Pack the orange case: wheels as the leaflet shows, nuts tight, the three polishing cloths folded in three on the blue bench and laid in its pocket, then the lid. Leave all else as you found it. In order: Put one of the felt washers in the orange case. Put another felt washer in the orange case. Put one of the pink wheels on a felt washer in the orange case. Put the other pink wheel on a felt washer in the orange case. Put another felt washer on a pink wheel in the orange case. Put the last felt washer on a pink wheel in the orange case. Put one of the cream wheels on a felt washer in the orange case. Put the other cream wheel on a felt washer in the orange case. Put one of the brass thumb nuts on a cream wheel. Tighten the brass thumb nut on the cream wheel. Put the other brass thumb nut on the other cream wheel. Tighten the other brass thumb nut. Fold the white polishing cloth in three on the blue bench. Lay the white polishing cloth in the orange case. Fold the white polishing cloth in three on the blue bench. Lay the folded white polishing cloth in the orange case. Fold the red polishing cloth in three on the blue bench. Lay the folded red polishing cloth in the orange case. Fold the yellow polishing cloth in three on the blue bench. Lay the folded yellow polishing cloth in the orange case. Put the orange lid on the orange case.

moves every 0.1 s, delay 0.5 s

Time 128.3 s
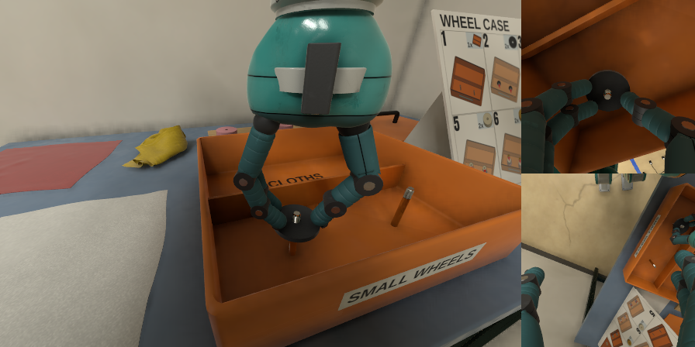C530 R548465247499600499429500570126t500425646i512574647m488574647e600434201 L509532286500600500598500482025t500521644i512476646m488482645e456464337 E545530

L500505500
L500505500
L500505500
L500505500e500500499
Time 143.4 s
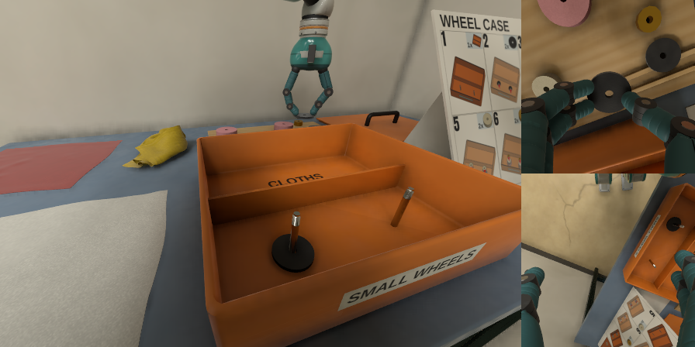C530 R548465247499600499429500570126t500425646i512574647m488574647e600434201 L529524373500600500598500482027t500522645i512478646m488478647e464464335 E545530

L507498468
L508499468500500500500
L508499468
L508499468
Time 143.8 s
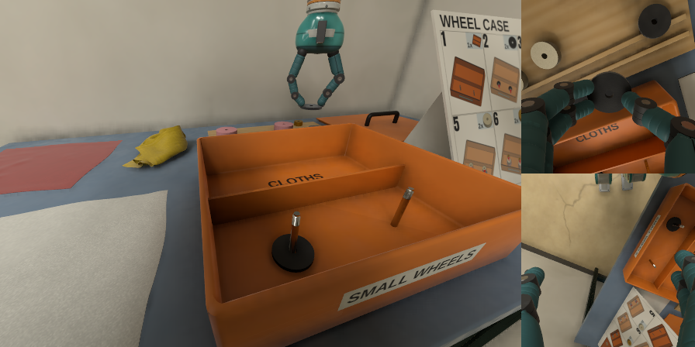C530 R548465247499600499429500570126t500425646i512574647m488574647e600435201 L530518361500600500598500482027t500522645i512478646m488478647e459460336 E545530

L507499468
L507499467
L508500467
L508500468
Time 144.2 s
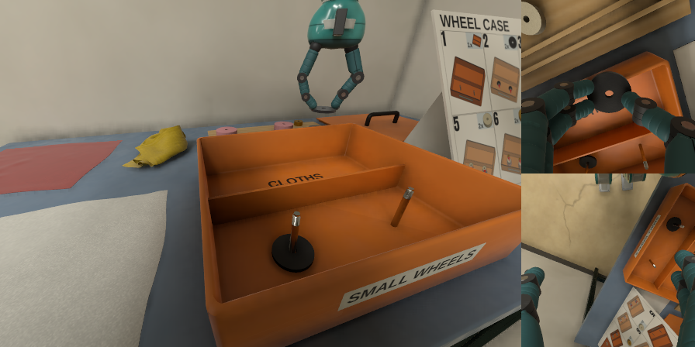C530 R548465247499600499429500570126t500425646i512574647m488574647e600434201 L533517348500600500598500482027t500522645i512478646m488478647e459459336 E545530

L508499468
L507499468
L507500468
L508502468
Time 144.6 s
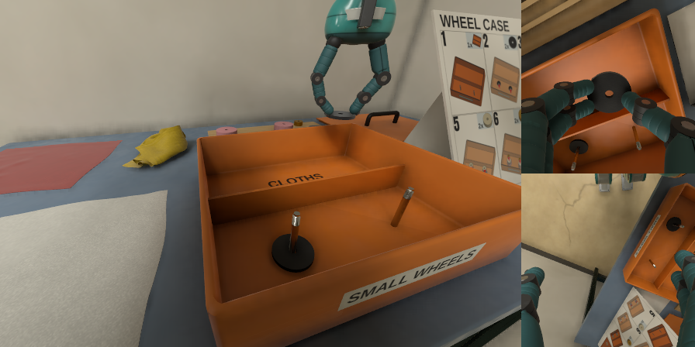C530 R548465247499600499429500570126t500425646i512574647m488574647e600434201 L536516334500600500598500482027t500522645i512478646m488478647e461459336 E545530

L509504468e515498495
L508506470
L507506472
L507507475500501499500
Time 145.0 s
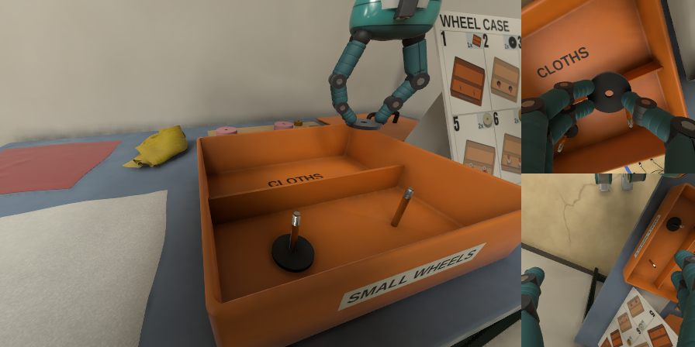C530 R548465247499600499429500570126t500425646i512574647m488574647e600434201 L539516318500600500598500482027t500522645i512478646m488478647e467458334 E545530

L506507480
L504509486
L502512491
L501513496
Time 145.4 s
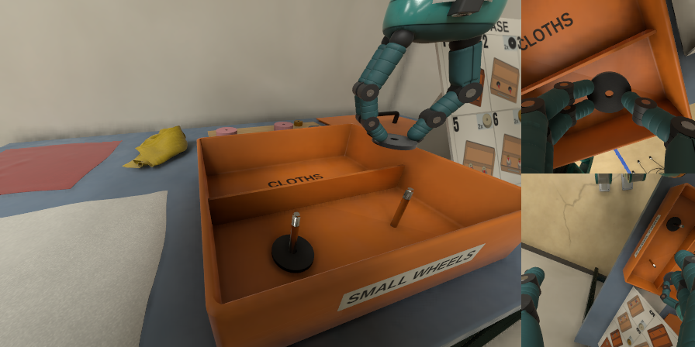C530 R548465247499600499429500570126t500425646i512574647m488574647e600435201 L543519304499600500598501482027t500522645i512478646m488478647e474459332 E545530

L501512499
L500510500
L500508500
hold
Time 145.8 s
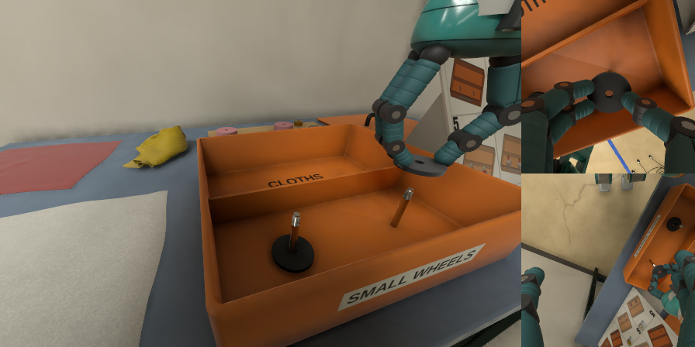C530 R548465247499600499429500570126t500425646i512574647m488574647e600435201 L545522298500600500598500481027t500522645i512478646m488478647e477460331 E545530

hold
hold
L500500501
L500501501
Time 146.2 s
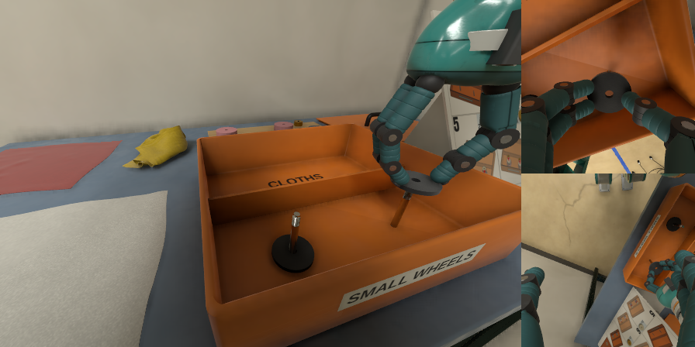C530 R548465247499600499429500570126t500425646i512574647m488574647e600435201 L545527297500600500598500481027t500522645i512478646m488478647e478463331 E545530

L500503501
L500504501
L500503500
L500503500
L500504500
L500504500
